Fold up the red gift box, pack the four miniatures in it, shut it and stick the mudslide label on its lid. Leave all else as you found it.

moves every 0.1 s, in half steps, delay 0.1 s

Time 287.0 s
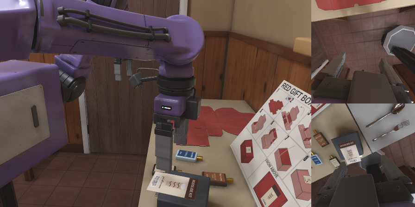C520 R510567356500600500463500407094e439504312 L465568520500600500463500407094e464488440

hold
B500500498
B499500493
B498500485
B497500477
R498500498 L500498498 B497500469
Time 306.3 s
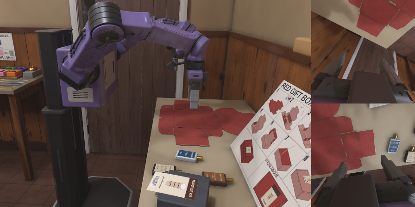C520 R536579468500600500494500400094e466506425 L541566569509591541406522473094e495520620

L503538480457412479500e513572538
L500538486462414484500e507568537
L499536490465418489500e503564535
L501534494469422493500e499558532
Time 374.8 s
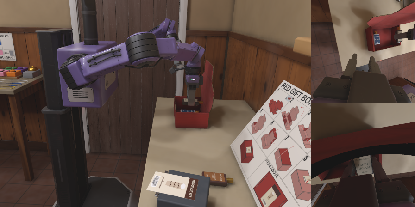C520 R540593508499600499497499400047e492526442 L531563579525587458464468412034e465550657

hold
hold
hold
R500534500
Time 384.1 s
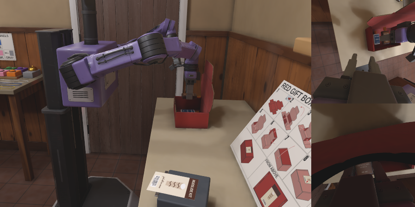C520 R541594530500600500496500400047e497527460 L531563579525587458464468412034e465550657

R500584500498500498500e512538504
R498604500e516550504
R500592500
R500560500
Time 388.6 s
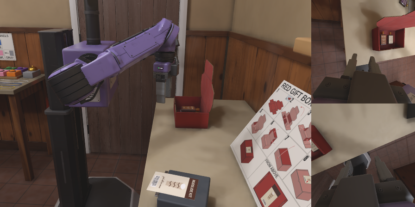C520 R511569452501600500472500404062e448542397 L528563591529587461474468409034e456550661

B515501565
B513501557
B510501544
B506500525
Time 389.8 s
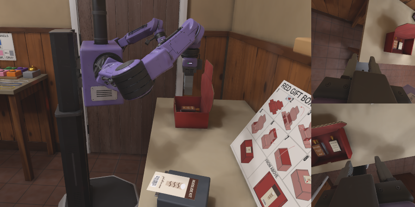C520 R531569473500600500492500400062e485542409 L521563613536587468493468406034e433550667

hold
hold
R547492499502520500506
R593486498502540500500
R634480496504556501500
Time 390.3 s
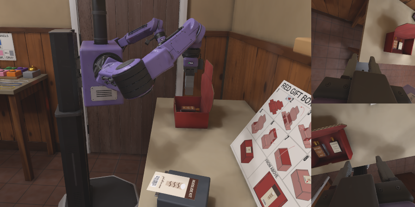C520 R536568473500600500484500401068e487538410 L520563613536587468493468405034e433550667

R650480496502562500500
R656482495504566499500e564434560
R656488495503570496500e569444569
R652508498505578497500e570460571
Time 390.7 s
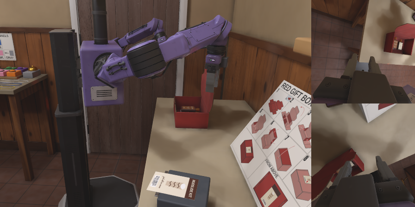C520 R560565472499600502451501413068e497527419 L521563613536587468493468405034e433550667

R649534502503586494500e570474573
R643558503503594494500e570488573
R639574504503598494500
R635582504503600492500
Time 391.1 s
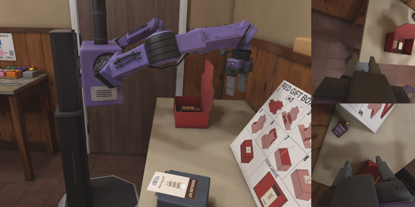C520 R580571472501600503420502440068e505523428 L521563613536587468493468405034e433550667

R631586503503600492500
R619592503503602492500e566532587
R605596501501602492500e560542584
R591602499501602492500e553554577
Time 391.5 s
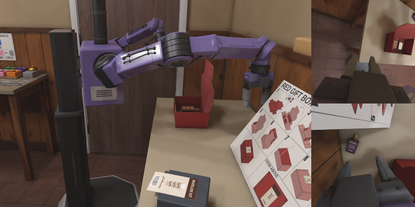C520 R602586473505600503400505498068e520527446 L521563613536587468493468405034e433550667

R577600497501598492500
R553576496501572492500
hold
hold
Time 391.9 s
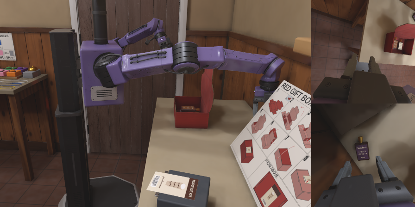C520 R611599473508600500408507538068e525534454 L521563613536587468493468405034e433550667

hold
hold
hold
R500536498
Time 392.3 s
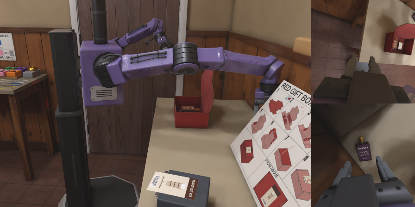C520 R612600472509600500409509542068e525535455 L521563613536587468493468406034e433550667

R499568496500498500500
R499592496
R501586496
R500560498
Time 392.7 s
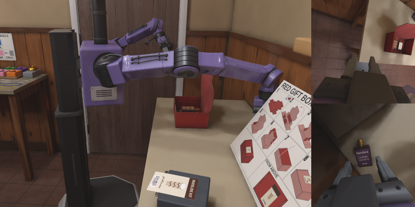C520 R612609472509600500409508541068e526537455 L521563613536587468493468406034e433550667

R500532500
hold
hold
hold
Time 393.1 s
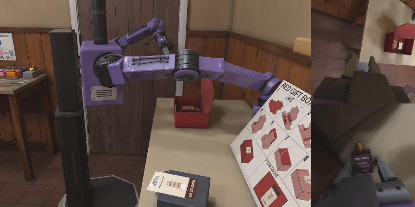C520 R612615472509600500409509541068e527541456 L521563613536587468493468406034e433550667

R500500500500500500460
R500500500500500500460
R498498500500500500460
R500498500500500500490
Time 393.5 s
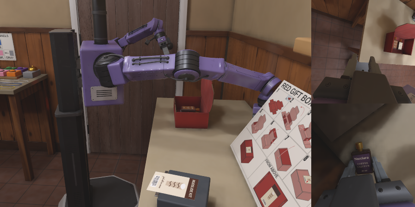C520 R612615472509600500409509541048e527541456 L521563613536587468493468406034e433550667

R500490500500500500490
R500450500500500500490
R496404499500494500500e488460486
R479366503500470502500e474442468
R457354506499442504500
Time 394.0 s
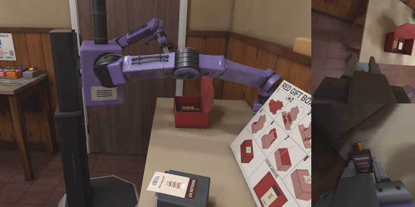C520 R612610472509600500409509540048e526538455 L521563613536587468493468406034e433550667

R426358505497412506500
R402370506497392506500
R381384500497384508500e429454405
R365394498497382508500e424472400
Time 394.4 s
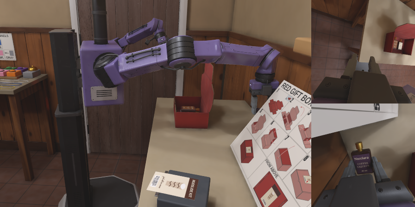C520 R601585473507600502400508495048e516525442 L521563613536587468493468406034e433550667

R355400495495384507500e421488403
R351406494495386505500e422496412
R345426497495392505500e422510416
R338448500495398505500e423524420
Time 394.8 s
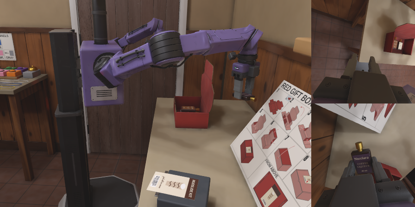C520 R582571472504600503418505443048e507523430 L521563613536587468493468406034e433550667

R332478503495406505500e426542424
R331504509493414503500
R338526529493422503500
R357544552495430503500
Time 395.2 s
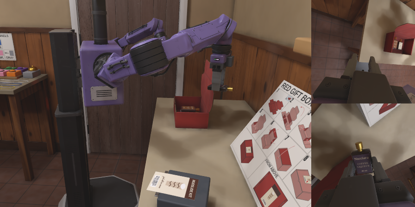C520 R556565473502600502458503410048e495529417 L521563613536587468493468406034e433550667

R402560589495446503500
R450576620497464504500
R485586641500478502500e579452570
R502592650502484502500e592456586
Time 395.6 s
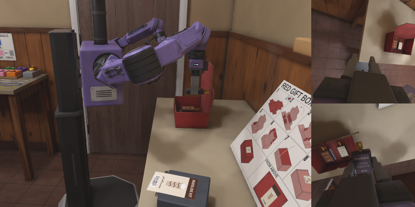C520 R538573484501600499488499401048e493531415 L520563613536587468493468405034e433550667

R510598635504488501500e590476588
R512598609e579494580
R510576570504494499500
R504544539
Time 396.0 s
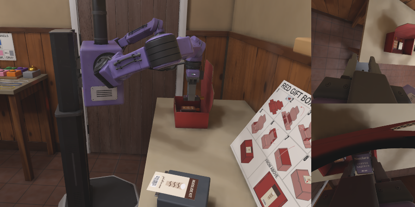C520 R540588505499600498495498400048e507525429 L521563613536587468493468405034e433550667

hold
R499506504
hold
hold
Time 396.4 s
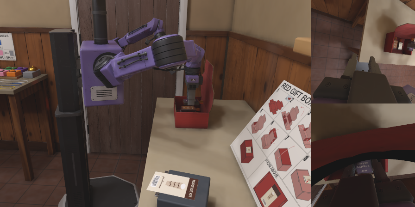C520 R540594510500600500497500400048e510526432 L521563613536587468493468406034e433550667

R500542500
R500580500
R498600498e519538505
R500590498e518538505
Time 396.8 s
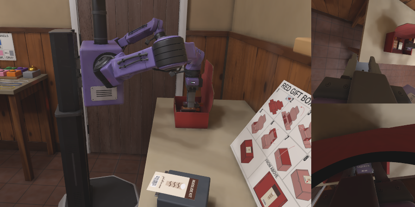C520 R540601510500600500497500400048e512529433 L520563613536587468493468406034e433550667

R498560498
hold
hold
hold
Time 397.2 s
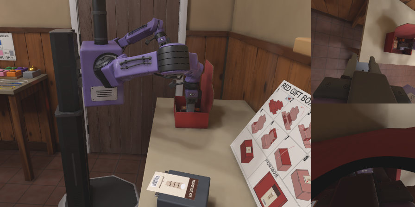C520 R540610509500600500497500400048e514532433 L521563613536587468493468406034e433550667

R500504500
hold
R502504502 L502500502
R505502505 L504500503 B498500498
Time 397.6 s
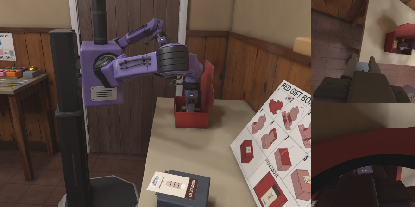C520 R540610509500600500497500400048e514532433 L521563613536587468493468406034e433550667

R511502508 L507500507 B495500495
R519502509 L511500508500498500500 B492500492
R523502511500498500500 L515498510 B490500489
R528502514498496500500 L518498513 B488500487
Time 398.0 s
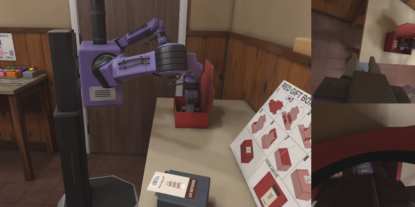C520 R540610509500600500496500400048e512532433 L521563613536587467493468406034e433550667

R536502519 L522500517500496500500 B487500485
R539502526498494500500 L523500524500494500500 B485500484
R544502531500494500500e527504538 L522500528500494500500 B484500484
R545502535500492500500e528508541 L522500532500494500500 B484500483
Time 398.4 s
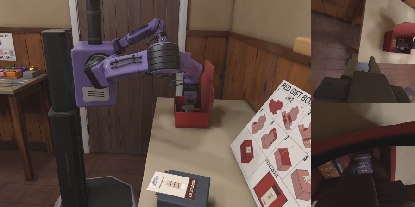C520 R539610506500600500494500400048e504531433 L522563610535587467491468406034e435550664

R545502537500494500500 L520500531500492500500 B484500483
R547502539500492500500 L521500533500492500500 B484500484
R545502539500492500500 L517500535500492500500 B485500485
R541502538500492500500 L513498534500492498500 B487500486
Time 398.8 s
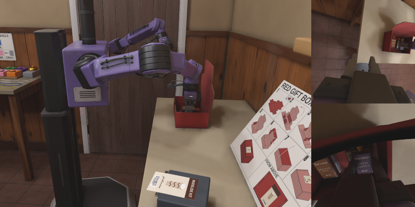C520 R538610505499600500493500400048e498532435 L522563609535587466490468406034e435550662

R537502538500492500500 L511500532500492500500 B488500488
R533502535 L507500531500492500500 B490500490
R528502532500494498500 L504500529500494500500 B492500493
R522502530500494500500 L500500524500494500500 B495500495
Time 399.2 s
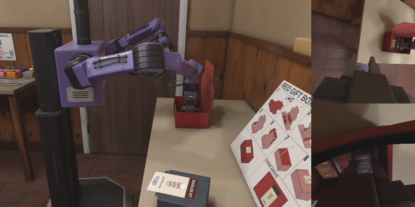C520 R539610505499600500494500400048e494533438 L522563610535587466491468406034e434550661

R514502526e513508524 L497500520 B497500498
R509502522498496500500e510508518 L493500517500496500500
R504502515 L492500513
R501502510 L495500509500498500500
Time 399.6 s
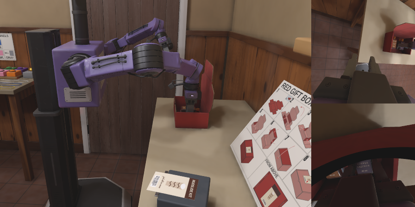C520 R540610508499600500495500400048e495533441 L521563612536587467492468406034e432550661

R501502508500498500500 L495500505500498500500
hold
hold
L500500500
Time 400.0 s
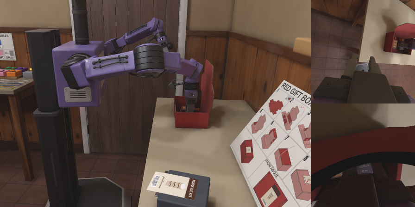C520 R540610510500600500497500400048e495534442 L520563613536587467493468406034e430549662

hold
R500502498 L502500498
hold
hold
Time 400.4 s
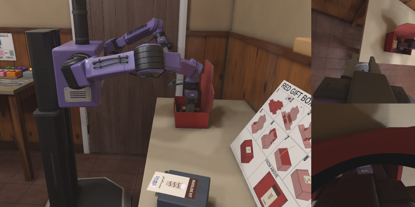C520 R540610510499600500497500400048e495534442 L520563613536587468493468406034e430549662

R500502498
hold
R500500500500500500515
R502500500
R502486500
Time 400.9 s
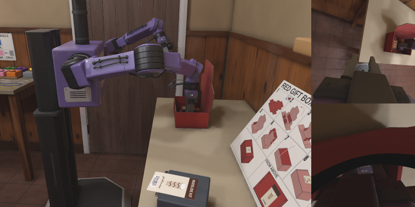C520 R540610510499600500497500400048e495534442 L520563613536587468493468406034e430549662

R500442500
R493398495498500498500e479452489
R479374477499500494500e465442466
R463376450499500490500e447446436
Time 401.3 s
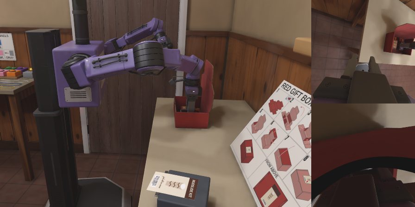C520 R540604510500600500497500400063e494530442 L521563613536587468493468406034e430549662

R444398415498500484500e426460402
R432420387499500480500e405480377
R420436371499500478500e389502364
R425448380499500480500e389518376
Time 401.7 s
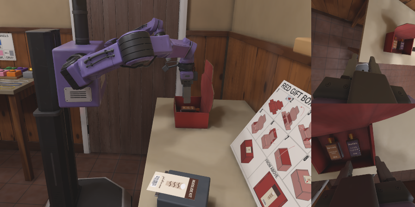C520 R533586499508600500497500400063e484523429 L521563613536587467493467406034e430549662

R444466417498500486500
hold
hold
R499500496
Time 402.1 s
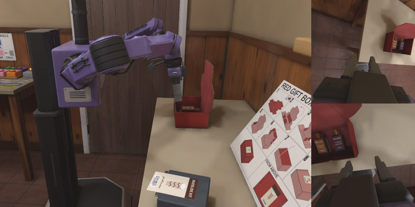C520 R523579484518598500497500400063e469526413 L520563613536587468493468406034e430549662

hold
hold
R498492498e500494500 L498492498e500494500
R500478500e500480500 L500480500e500480500
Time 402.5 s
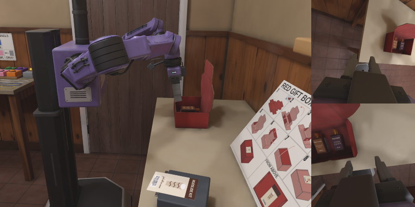C520 R523579483517598499497500400063e469526412 L520563613536587468493468406034e430549662

R500460500e500462500 L500460500e502462500
R500442500e500446500 L500442500e502448500
R500432500e498438500 L500430500e504438499
R500434500e500440500 L500434500e502440500
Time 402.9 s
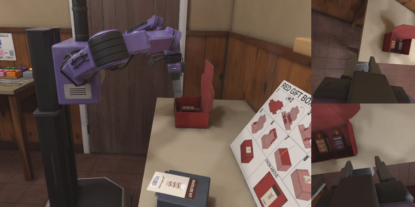C520 R523573483517598499497500400063e469519413 L520557613536587467493468406034e431542662

R500438500e500440500 L500438500e500440500
R500448500e500444498 L500450500e496442501
R500464500e500456498 L500464500e496454501
hold
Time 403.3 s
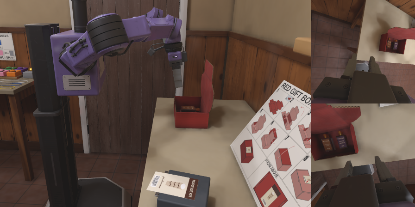C520 R523563483517598499497500400063e469510413 L521547613536587468493468406034e431533662

hold
hold
hold
hold
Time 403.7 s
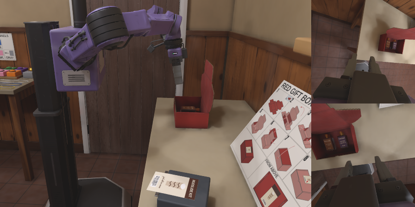C520 R523562483517598499497500400063e469509412 L521546613536587468493468406034e430532662

hold
B497500494
B490500479
B480501460
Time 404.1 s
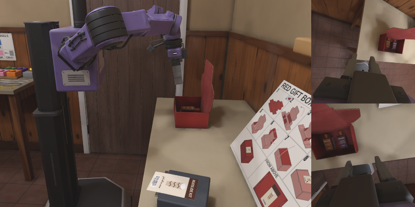C520 R522562482517599499496500400063e469509412 L521546612536587467493468406034e431532662

R493498495 L495496495 B473501445
B471502441
L497498495 B474501447
L504502501 B481501461
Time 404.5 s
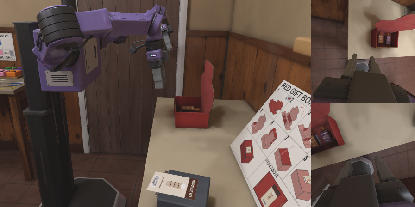C520 R500562462517598496479500402063e435509403 L521545590530587462477468408034e441532655

B491500482
R507500505 L505504505
L503502505
R504500503
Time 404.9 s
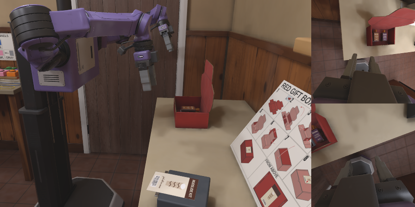C520 R496562459517598496476500403063e428509401 L521546587529587461474468409034e444532653

hold
hold
hold
hold
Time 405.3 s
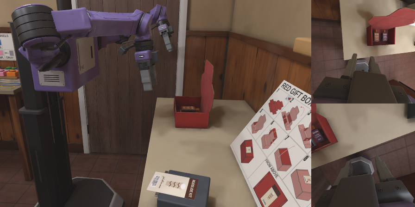C520 R496562460517598496476500403063e429508402 L521545587529587461474468409034e443532654

R523524536501496504500 L519502483491484521512
R542546571501490508500 L536502465480466539500
R560566602502486510500e610488575 L554504451473452559500
R570576616502486512500e619500586 L563508447470446564500
